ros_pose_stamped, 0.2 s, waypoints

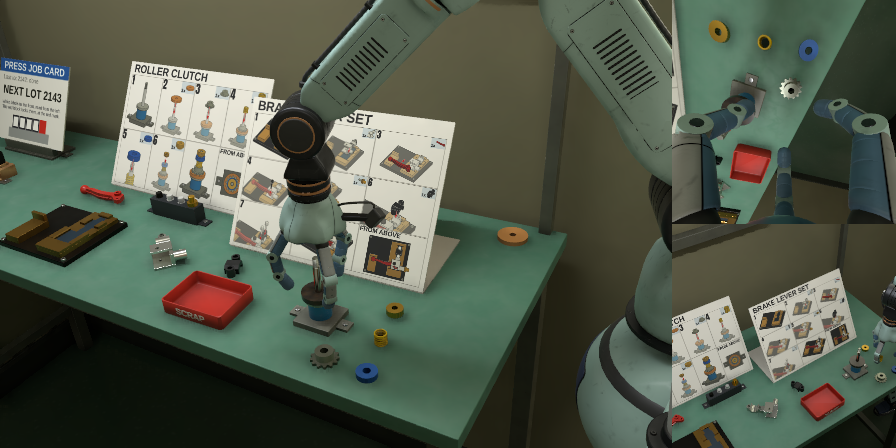R 437 199 137, 1 0 -100, 3 100 0, 73, tips 0 -45 147, 39 23 147, -38 23 146. Base. Camera -124 800 714, 56 -65 -50, -78 -62 -7
pose: {position: {x: 0.4367, y: 0.1994, z: 0.1371}, orientation: {x: 0.016, y: 1.000, z: 0.001, w: 0.003}}
gripper: {position: 0.0733}
thumb: {thumb_x: 0.0000, thumb_y: -0.0445, thumb_z: 0.1469}
index: {index_x: 0.0388, index_y: 0.0226, index_z: 0.1467}
middle: {middle_x: -0.0385, middle_y: 0.0226, middle_z: 0.1464}
base: {forward: 0.0000, left: 0.0000, turn_left: 0.000}

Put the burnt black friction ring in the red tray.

pose: {position: {x: 0.4657, y: 0.1697, z: 0.1561}, orientation: {x: 0.060, y: 0.998, z: 0.001, w: 0.003}}
gripper: {position: 0.0744}
thumb: {thumb_x: 0.0000, thumb_y: -0.0452, thumb_z: 0.1468}
index: {index_x: 0.0393, index_y: 0.0226, index_z: 0.1466}
middle: {middle_x: -0.0386, middle_y: 0.0228, middle_z: 0.1461}
